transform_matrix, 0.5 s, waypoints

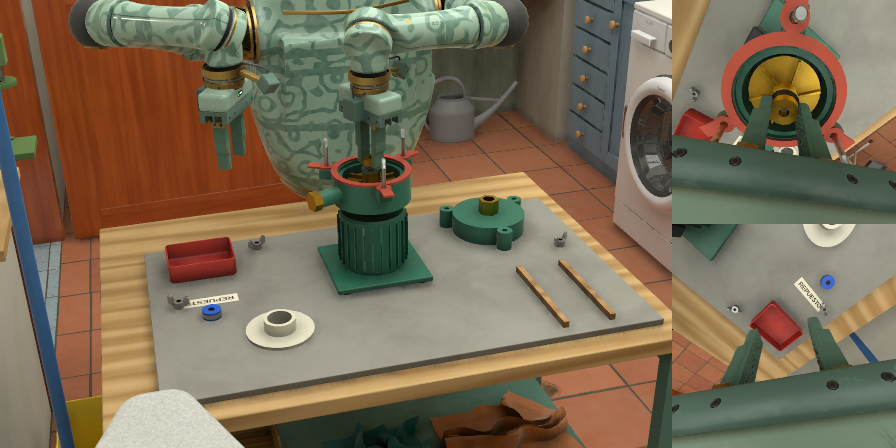R 488 -290 262, 0 0 -100, 86 -51 0, 51. L 490 -56 226, -1 -1 -100, 92 40 -1, 27. Base. Camera 1910 -436 836, -87 19 -45, 24 97 -4
right matrix: 0.506 0.862 -0.004 0.488 0.863 -0.506 0.001 -0.290 -0.001 -0.004 -1.000 0.262; gripper: 0.051
left matrix: -0.395 0.919 -0.008 0.490 0.919 0.395 -0.006 -0.056 -0.002 -0.010 -1.000 0.226; gripper: 0.027
base: 0.000 0.000 0.000

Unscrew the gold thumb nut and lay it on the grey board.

right matrix: 0.506 0.862 -0.004 0.488 0.862 -0.506 0.001 -0.290 -0.001 -0.004 -1.000 0.262
left matrix: -0.999 -0.030 -0.009 0.490 -0.030 1.000 -0.003 -0.055 0.010 -0.003 -1.000 0.226; gripper: 0.000
